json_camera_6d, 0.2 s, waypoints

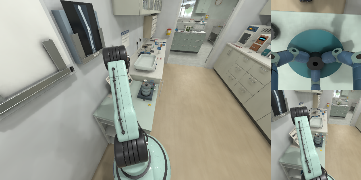R -76 233 864, 0 76 65, -73 -45 52, 24, tips 0 -21 132, 17 10 132, -16 9 132. Base. Head -89 41. Camera 775, 0 -75 -66
{"arm": {"position": [-0.076, 0.233, 0.864], "rotation": [-0.687, 0.473, -0.551, -0.726, -0.447, 0.522], "gripper": 0.024, "thumb": [0.000, -0.021, 0.132], "index": [0.017, 0.010, 0.132], "middle": [-0.016, 0.009, 0.132]}, "base": [0.000, 0.000, 0.000], "head": [-1.555, 0.716]}

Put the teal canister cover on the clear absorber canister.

{"arm": {"position": [-0.057, 0.186, 0.862], "rotation": [-0.688, 0.472, -0.551, -0.726, -0.446, 0.524], "gripper": 0.009, "thumb": [0.000, -0.014, 0.128], "index": [0.007, 0.004, 0.125], "middle": [-0.007, 0.004, 0.126]}, "base": [0.000, 0.000, 0.000], "head": [-1.553, 0.716]}
